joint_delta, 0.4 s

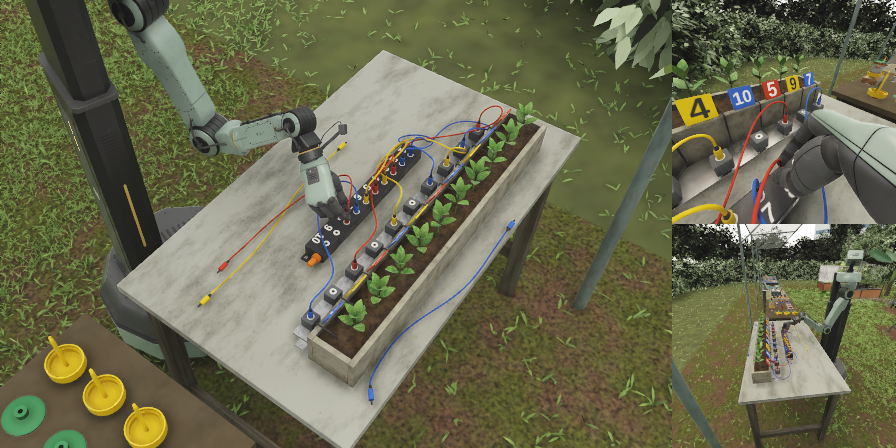R joints 62 17 110 -24 -86 71, 309 -579 874, 38 -33 -87, -65 -76 0, 0, tips 20 44 148, 22 68 150, 8 52 81, -13 50 72. Torso joints 552. Base. Camera -380 -1541 2270, 36 52 -77, 83 -56 0

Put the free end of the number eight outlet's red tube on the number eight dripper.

R501497513501492495506t500495500i499507500m500500508r500498508 B500500500
